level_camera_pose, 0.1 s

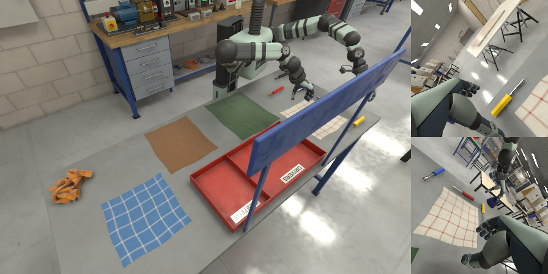R 441 589 827, 0 100 0, 100 0 10, 50, tips 12 8 105, 18 71 106, 3 70 105, -10 72 102. L 769 619 881, 5 100 -7, -58 9 81, 81, tips 13 10 103, 18 -89 104, 3 -89 105, -11 -90 102. Base. Camera 770, -1 72 69, 100 1 0
R610647457500600500600500510050t500500500i500500500m500500500r500500500 L692655470505600493442509581081t500500500i500500500m500500500r500500500 B500500500

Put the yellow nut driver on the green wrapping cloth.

L693657469t500499500i500501500m500501500r500501500
